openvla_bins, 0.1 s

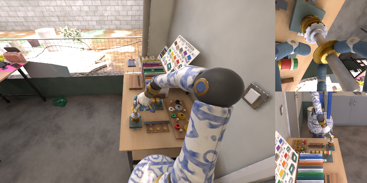R -5 116 729, -45 66 61, -89 -35 -28, 44, tips 0 -28 131, 30 15 132, -24 15 131. Base. Camera 735, 0 -74 -68

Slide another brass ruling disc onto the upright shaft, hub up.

127 137 137 128 128 130 52 128 128 128 128 128 128 128 128 128 128 128 128
